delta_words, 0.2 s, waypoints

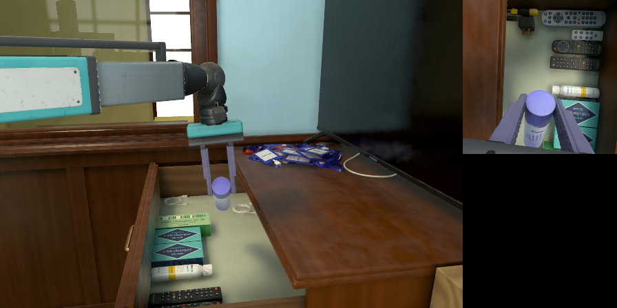R -27 327 819, 9 99 -6, -99 9 -6, 45. Camera 1205, 0 28 96, 100 1 0

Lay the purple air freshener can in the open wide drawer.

R left 5 down 48 away 33 tipaway 10 cw 2 tipleft 1 close 11
